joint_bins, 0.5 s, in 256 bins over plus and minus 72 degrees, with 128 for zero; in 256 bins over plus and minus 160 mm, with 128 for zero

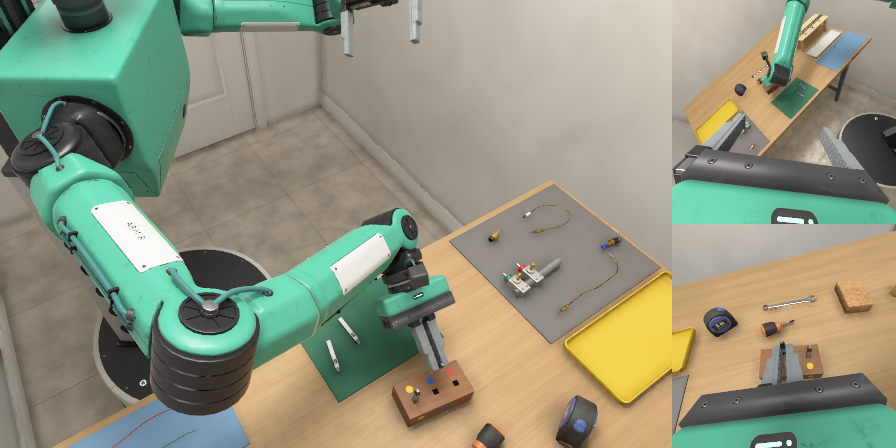R joints 101 50 -120 108 -136 98 125, 626 -426 109, 37 -72 -59, -89 -46 1, 7. L joints 76 23 -38 104 -83 89 -40, 536 2 401, 3 -76 -65, -88 29 -39, 110. Torso joints 577. Camera 483 -776 842, -2 65 -76, 100 2 -1

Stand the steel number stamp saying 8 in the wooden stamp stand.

124 120 119 123 115 140 139 0 128 128 128 128 128 128 128 255 126
